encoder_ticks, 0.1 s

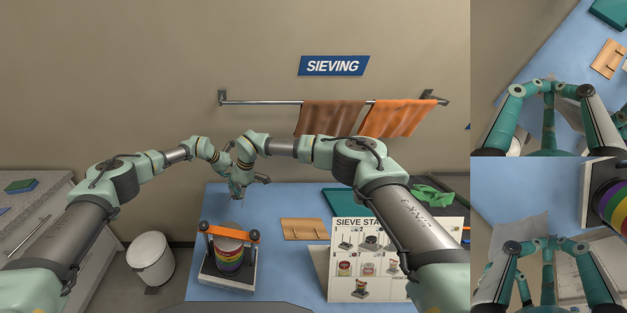R joints 91 12 -104 73 -107 82 88, 582 -14 1020, 5 13 -99, -62 78 8, 1, tips 0 -10 145, 5 4 143, -8 3 144. L joints 81 15 -94 55 -90 50 -94, 711 3 1023, 34 -53 -77, -45 -81 36, 1, tips 0 10 144, 6 1 142, -9 -4 144. Torso joints 490. Base. Head 0 36. Camera 116 0 1541, 81 0 -59, 0 -100 0
3086,2188,866,2881,830,2980,3050,1,0,-10,145,5,4,143,-8,3,144,2975,2220,975,2671,1022,2617,984,1,0,10,144,6,1,142,-9,-4,144,490,0,0,2048,2049,2457

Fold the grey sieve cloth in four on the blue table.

3081,2189,865,2880,827,2975,3051,0,0,1,138,-6,-3,135,6,-3,135,2970,2218,974,2668,1023,2610,983,0,0,1,139,-6,4,135,5,3,136,467,0,0,2048,2049,2455
